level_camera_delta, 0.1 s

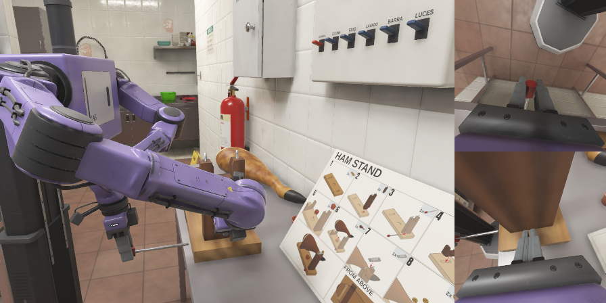R -3 386 693, -17 67 72, 97 0 23, 3. L -264 446 688, 14 99 3, -22 0 97, 22. Base. Camera 469, 0 25 97, 100 1 0

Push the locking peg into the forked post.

R497525510500500500504 L513502503500500500480 B500500500
